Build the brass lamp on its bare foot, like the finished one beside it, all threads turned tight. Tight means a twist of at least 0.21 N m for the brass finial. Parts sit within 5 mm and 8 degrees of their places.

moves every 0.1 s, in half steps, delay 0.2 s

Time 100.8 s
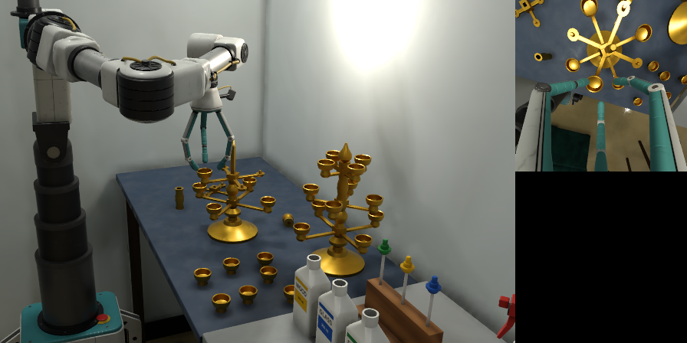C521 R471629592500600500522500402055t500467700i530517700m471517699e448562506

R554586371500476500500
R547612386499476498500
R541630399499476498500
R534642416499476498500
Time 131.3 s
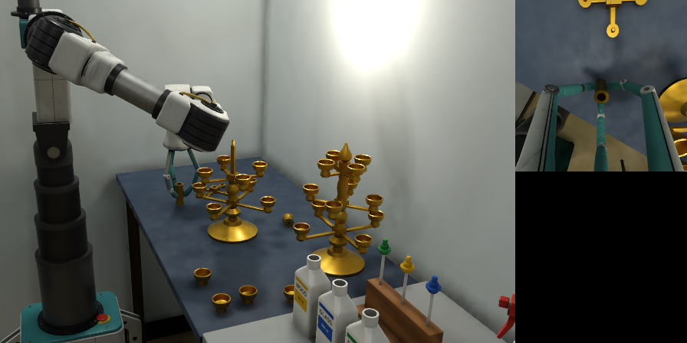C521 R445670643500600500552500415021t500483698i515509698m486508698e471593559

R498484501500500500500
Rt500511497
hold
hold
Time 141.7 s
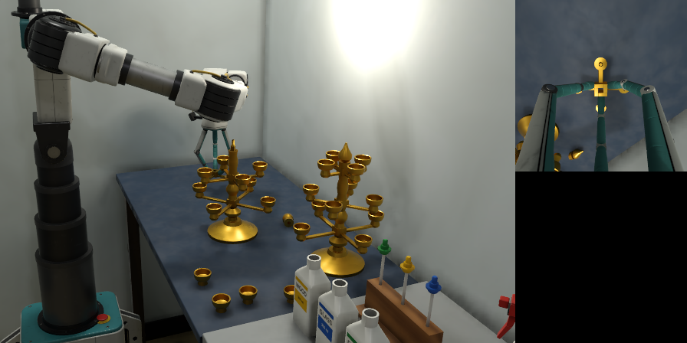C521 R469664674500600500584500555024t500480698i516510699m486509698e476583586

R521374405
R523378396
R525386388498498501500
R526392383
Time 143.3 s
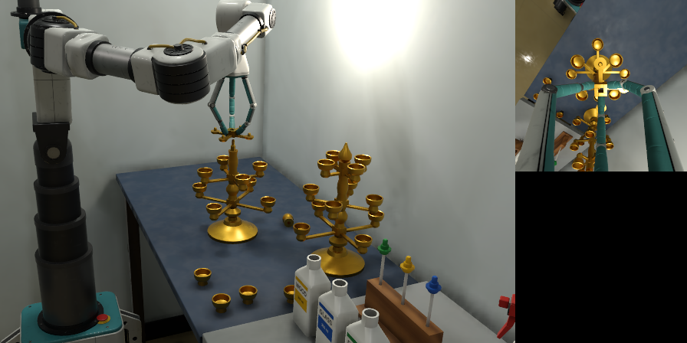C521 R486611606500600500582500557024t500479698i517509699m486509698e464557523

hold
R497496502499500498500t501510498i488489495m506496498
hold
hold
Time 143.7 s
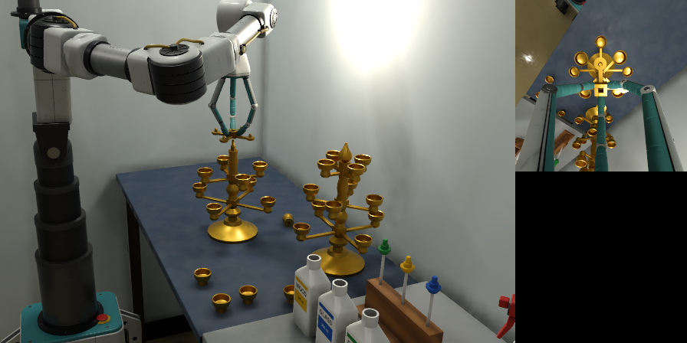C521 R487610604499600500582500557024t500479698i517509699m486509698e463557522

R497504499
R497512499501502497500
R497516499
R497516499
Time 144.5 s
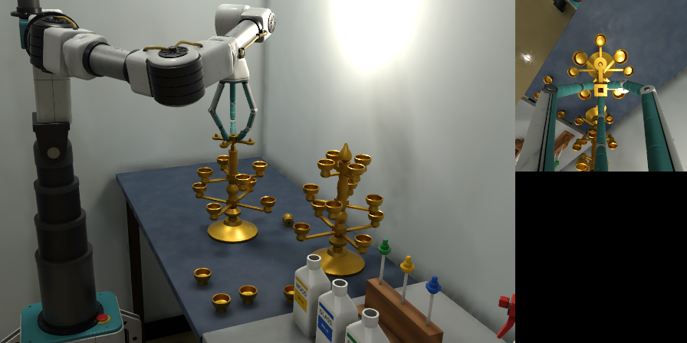C521 R487614604501600500583499556024t500479699i516509699m486508698e462558521

R497496502
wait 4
R495496503
hold
hold
R497496502
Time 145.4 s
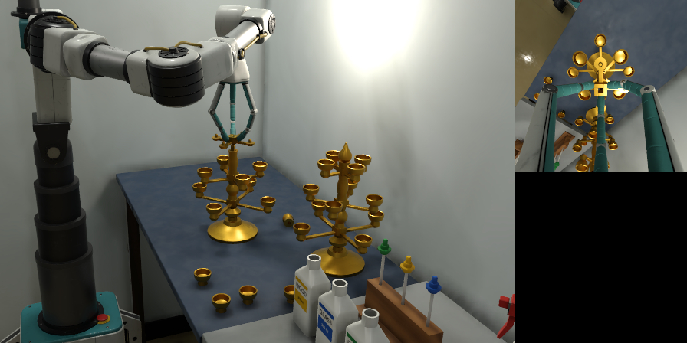C521 R487614604501600500583500556024t500479699i516509699m486508698e462558521

hold
Rt501510497i488488495m504497499
hold
R497500502
R498508501
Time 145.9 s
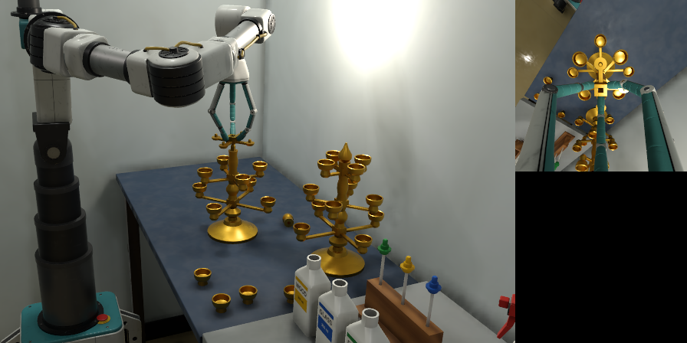C521 R487614604501600500583500556025t500479699i516509699m485508699e462558521

R498514501
R497520499499498498500
R497520499
R496522501
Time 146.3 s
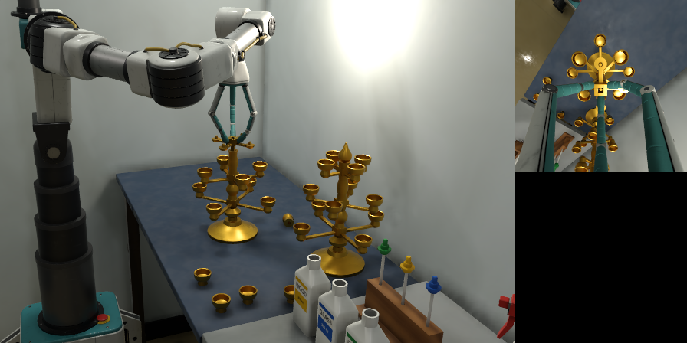C521 R487616604501600500583500556025t500479699i516509699m485508699e462558521

R497520502t500505499i494494498m502499499
Rt500499500i499500500m500499500
Ri501500500m499500500
Rt500498500i501500500m498501500
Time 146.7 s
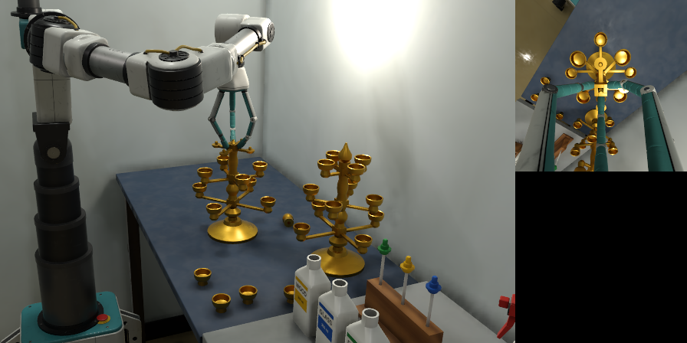C521 R487619604501600500582499557026t500479699i517510699m485509699e462560521

Rt500498500i502500500m498501500
Rt500497500i503501500m497502500
Rt500495500i506503500m492505501
Rt500497500m490506501
Rm491505501
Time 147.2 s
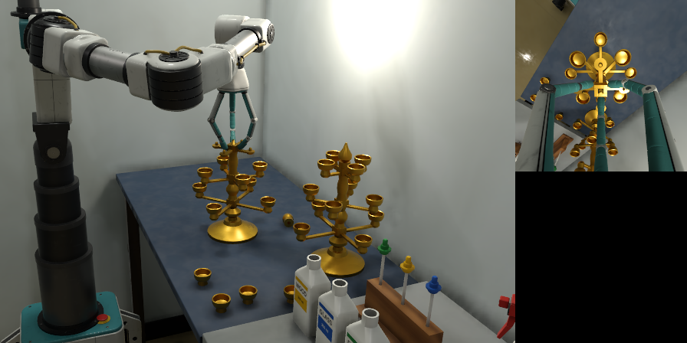C521 R487620604501600500582499557032t500475699i520511699m483510698e462560521

Rm493504501
hold
Rm497502501
Rm499501501
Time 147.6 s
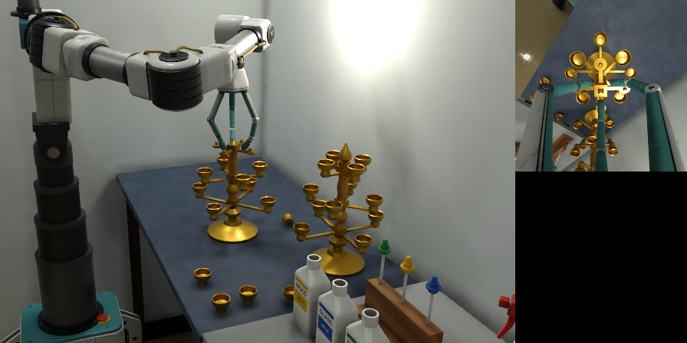C521 R487620604501600499582499557044t500473699i524514699m473515699e462560521

hold
Rm501500500
Rm501499500
Rm502499500
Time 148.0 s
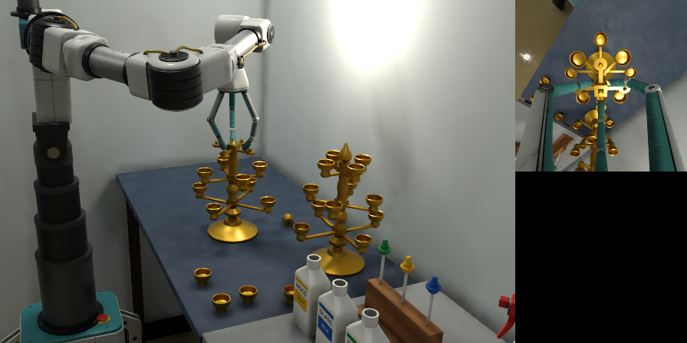C521 R487620604501600499582499557045t500473699i524514699m472516700e462560521

hold
R497494499m503498500
R497472499
R499446498t500496500i503502500m499500500
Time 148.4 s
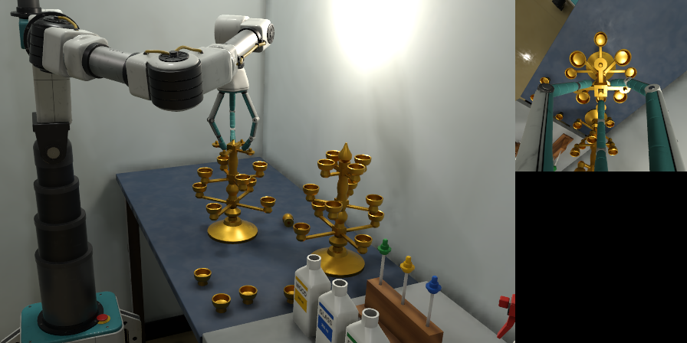C521 R487620604501600499582499557044t500473699i524514699m474515700e462560521

R507428481t500494500i505503500m496502500
R518418457m496503500
R540414429
R556414411498502501500i501501500m499501500e465464458
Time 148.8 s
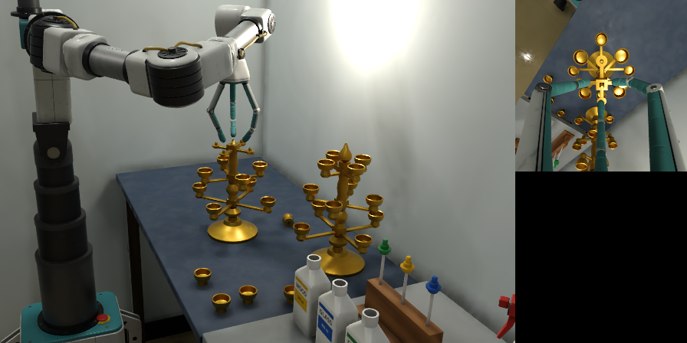C521 R488612603501600500582499557051t500468699i528516699m472516700e462558521

R576418405498516501500e471468466
R593430413500532500500
R609456433500554500500
R619484458500570500500
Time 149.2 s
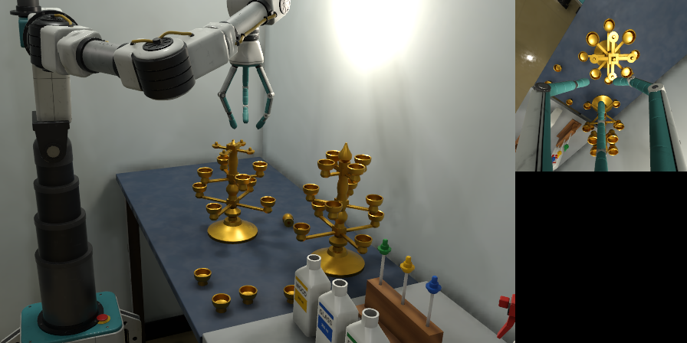C521 R497599589501600499584500553054t500467699i529517699m471517700e457553515

R617524493500582500500
R605558522499588498500
R583586544499590498500
R563604557499592498500
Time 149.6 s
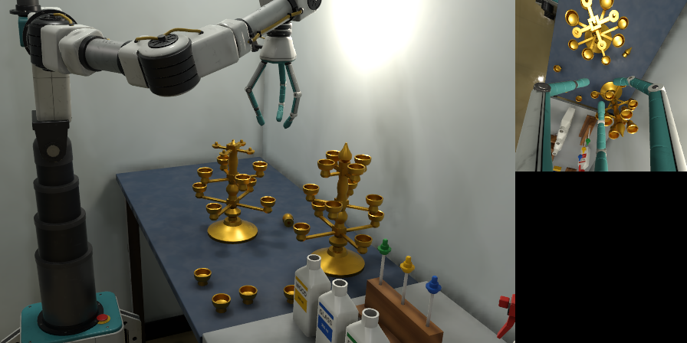C521 R516598583499600500598501519054t500467699i529517699m471517700e460552518

R545614566501590497500
R532622567501590497500
R520624568501590497500e523546542
R512626569501592497500
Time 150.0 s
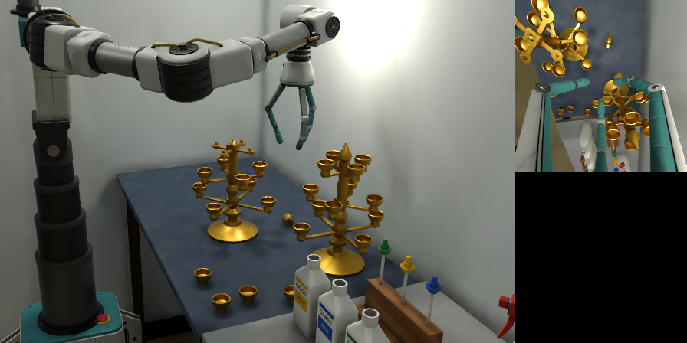C521 R526614591499600500595501470054t500467699i529517699m471517700e466557527

R504626569501592497500
R497626569501590497500
R492628568502586499500
R487628568502580499500
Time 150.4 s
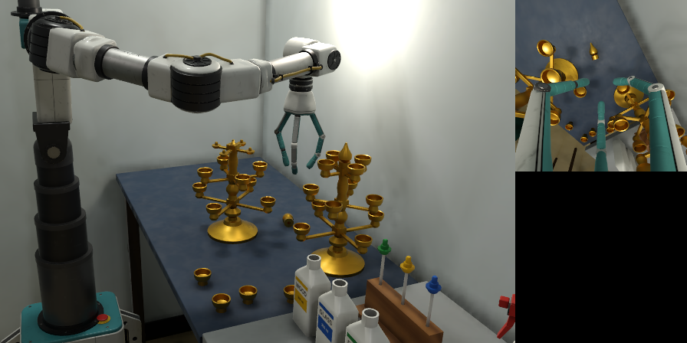C521 R529635602500600499569500428054t500467699i529517699m471517700e470564534

R483630566502558499500
R481628565
R479612556
R482588545
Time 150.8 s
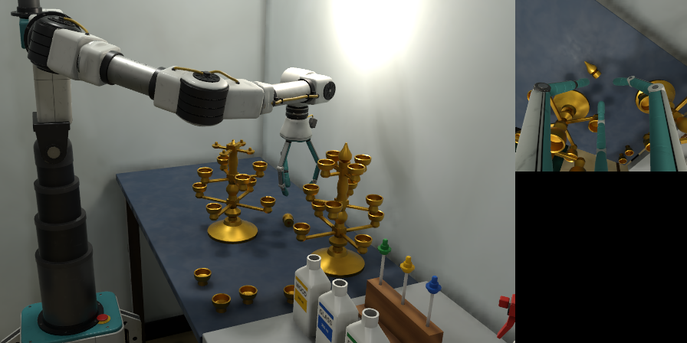C521 R528655612500600500536500407054t500467699i529517699m471517700e472573542

R487554528
hold
R494508506
hold
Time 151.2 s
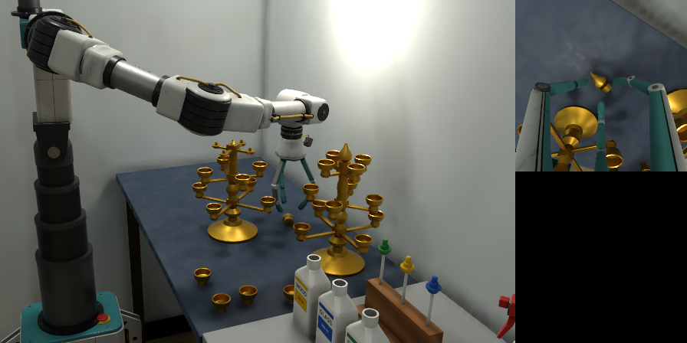C521 R525669619500600500533500406054t500467699i529517699m471517700e472581549

hold
hold
R498514501
R497532499
R497548499
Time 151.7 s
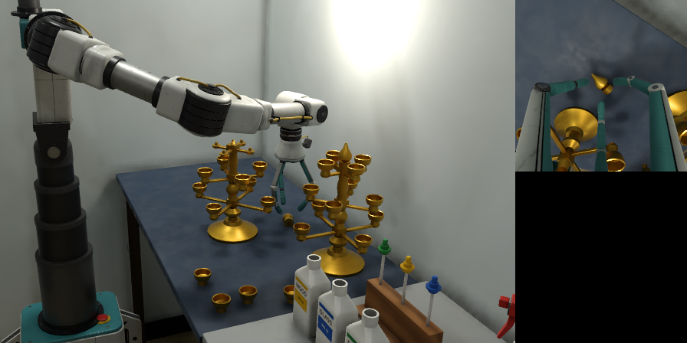C521 R525670620500600500533500406054t500467699i529517699m471517700e472581549

R497550499t500502500i498499500m503498500
R498538501t500508500i493496500m507495500
R498522501t500511500i490494500m510494500
Rt500501500i497498499m503498499
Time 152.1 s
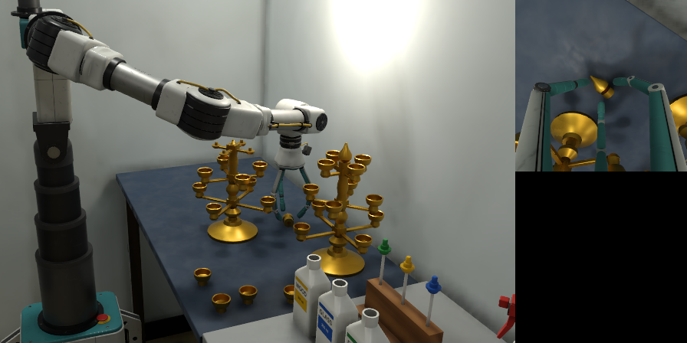C521 R525676619500600500533500406053t500467699i529517699m472517700e472584550

Rt500505499i492495498m508495498
Rt500510497i486492495m513492495
R497498502t500513497i483491495m516491495
Ri483490494m515495495
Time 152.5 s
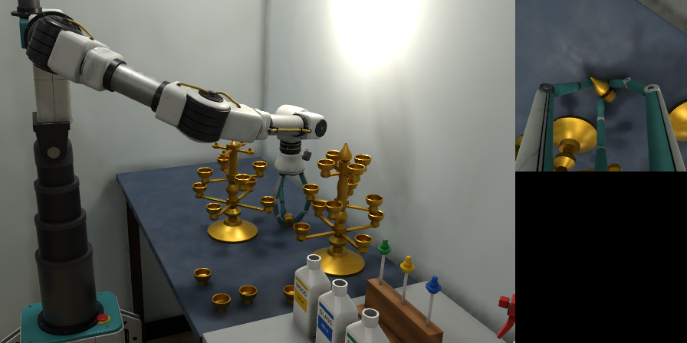C521 R525679619500600500533500406036t500474699i522512699m480511699e472585551

R497494502t500510498i481487494m514498497
R497476499m514499497
R497456499i483487494m514500497
R498436501t500509497i483487494
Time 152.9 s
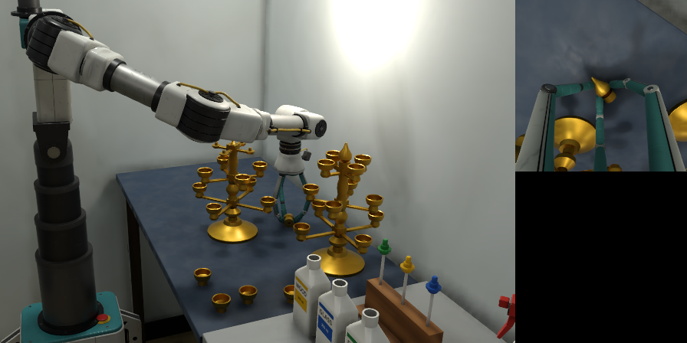C521 R525679619500600500533500406028t500479698i520513699m484506697e472585551

R497430502
R498444501
R497466499498500501500
Rt500508498m514500496
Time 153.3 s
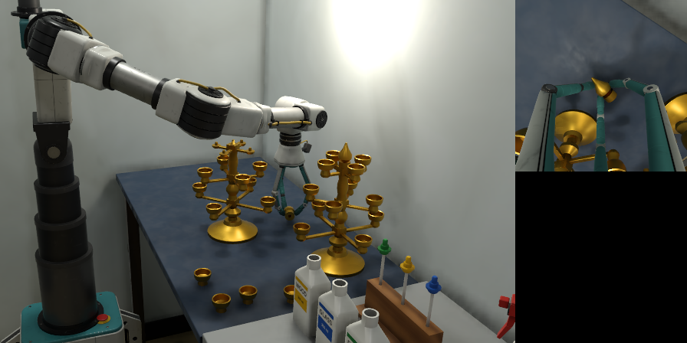C521 R525672619500600500533500406028t500480698i522513699m485508698e472582549

hold
hold
hold
R504466488
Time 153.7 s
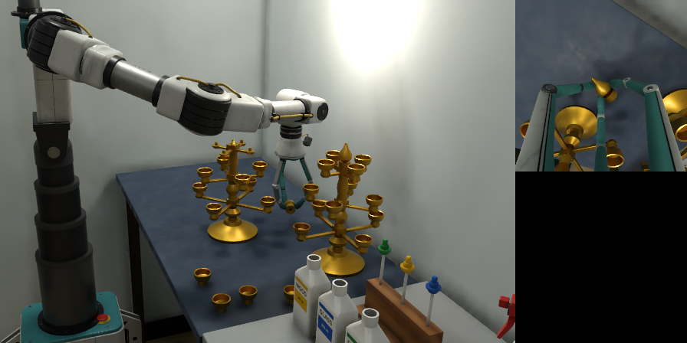C521 R525668619500600500533500406028t500480698i522512700m486508698e472581549

R510436472
R514396452m513501497
R514374441
R513356432502500499500
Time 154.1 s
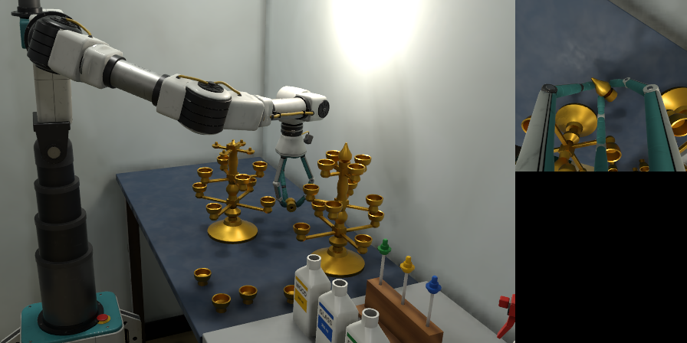C521 R526665618500600500533500406028t500480698i522512700m486508698e472579547

R509350430507500500500
R502348427524502501500t501506499i479488493m512501497
R499350425540502503500
R495354422553502501500
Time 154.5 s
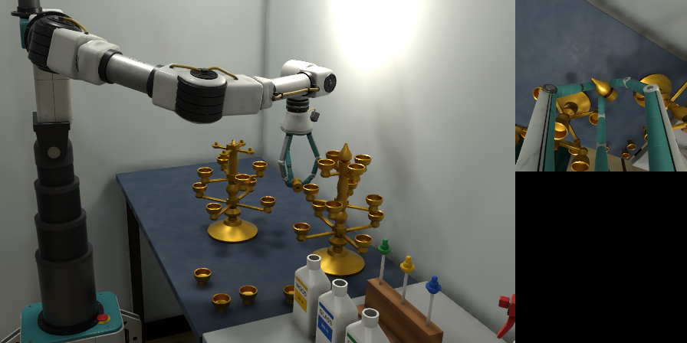C521 R529645608500600501533501406028t500481698i523512700m486509698e471570538

R490354426559502499500
R485356429562502500500
R478356430562502500500
R473356434563502502500
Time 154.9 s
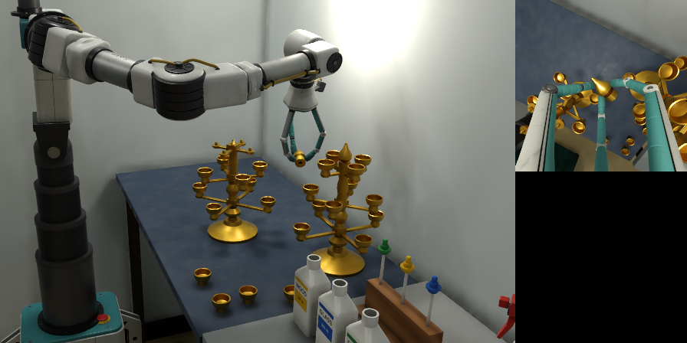C521 R528622598500597526532524408028t500481698i523512700m486509698e462565521

R467358435563502502500
R458362439563502502500
R447366444563500502500t501506498i479488492m511501497
R431372452563500502500
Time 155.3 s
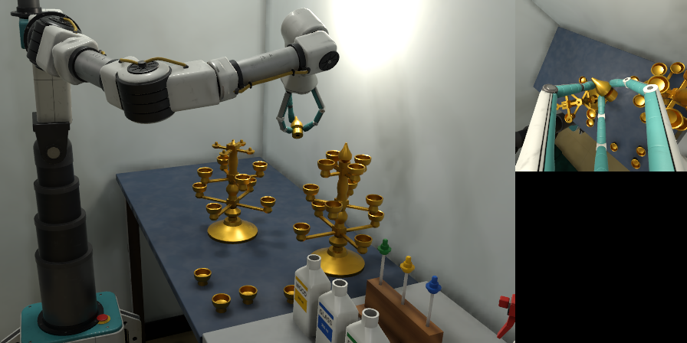C521 R525599589500582557531554421028t500481698i523513700m486509698e449562507

R415384465563500502500
R394420488563500502500e368428429
R381464511563500502500e361426438
R384522535563502504500e383438457
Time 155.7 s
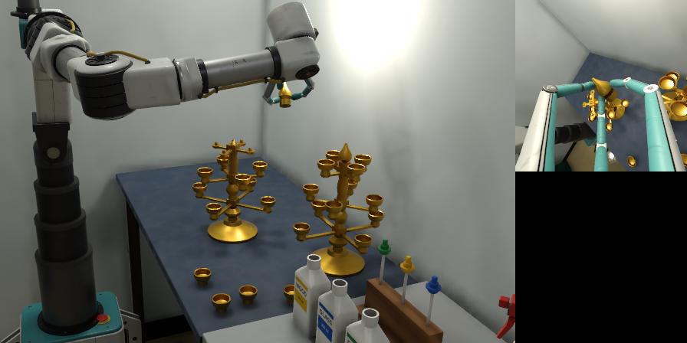C521 R515578582500559581530577444028t500481698i522513700m486509698e433557495

R400568551563502504500
R420606560557504506500
R434626564545504504500
R447634568530502502500
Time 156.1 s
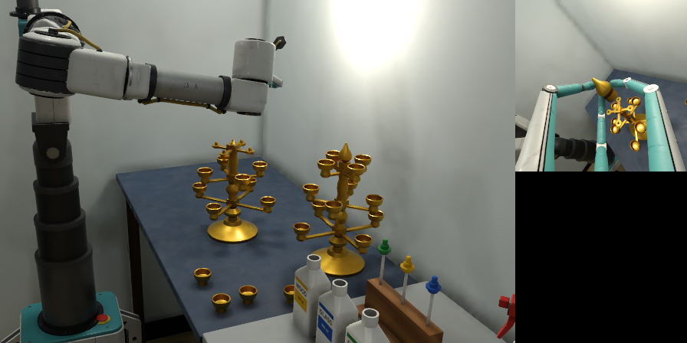C521 R497575587499529596530591473028t500481698i522513700m486509698e413546487

R452634569
R463616560
R470592549502500499500
R479558530
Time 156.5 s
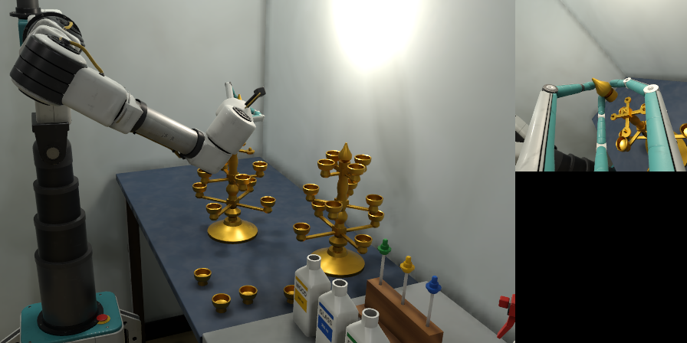C521 R489595598500509600528596492028t500481698i522514700m486509698e415550487

hold
hold
R498500504
hold
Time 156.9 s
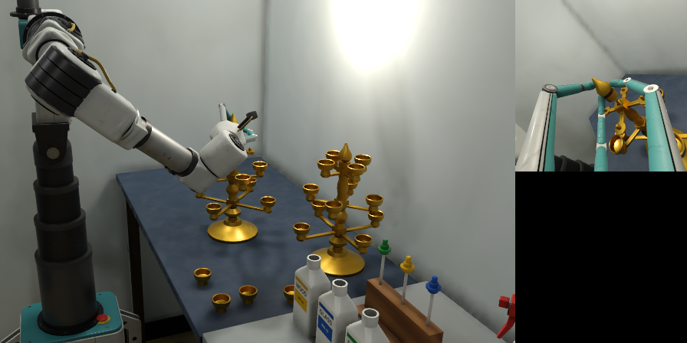C521 R485607604500508600528596493028t500481698i522514700m486509698e419554489

hold
hold
hold
R497500502496500501500
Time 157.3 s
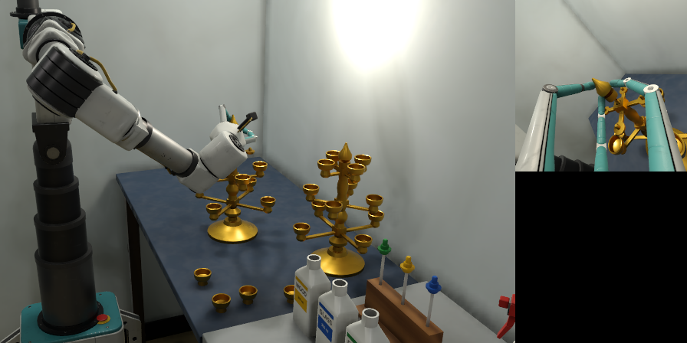C521 R485607604500508600528596493028t500481698i522514700m486509698e420554489

R498504501493500500500
R498508501493500500500
R497510502494500499500
R497512502
R497512502
